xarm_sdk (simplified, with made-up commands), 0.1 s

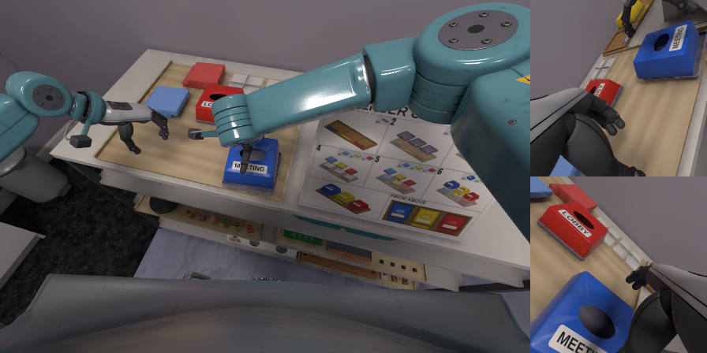R 471 48 120, 0 0 -100, 98 -22 0, 96, tips 15 -31 112, 21 124 112, 4 124 113. L 480 312 123, 0 0 -100, -72 69 0, 59, tips 14 -4 124, 21 -78 125, 4 -78 125. Base. Camera 123 3 564, 51 2 -86, 4 -100 0
right.set_servo_cartesian([471.5, 48.4, 120.2, -179.9, 0.0, 77.3])
right.set_gripper_position(850)
right.move_thumb(15.3, -30.9, 112.2)
right.move_index(21.2, 124.0, 112.4)
right.move_middle(3.7, 124.2, 113.5)
left.set_servo_cartesian([479.7, 311.9, 122.8, -180.0, -0.1, -133.9])
left.set_gripper_position(523)
left.move_thumb(13.9, -3.9, 124.4)
left.move_index(21.2, -77.9, 125.4)
left.move_middle(4.2, -77.9, 124.7)
base.move(0.0, 0.0, 0.0)

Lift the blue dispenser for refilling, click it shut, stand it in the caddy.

right.set_servo_cartesian([476.4, 50.5, 102.7, -183.1, -2.0, 81.6])
right.move_thumb(14.6, -31.1, 111.4)
right.move_index(21.9, 123.9, 112.0)
left.move_thumb(13.9, -3.3, 123.9)
left.move_index(21.2, -77.8, 125.4)
base.move(0.1, -0.2, 0.0)
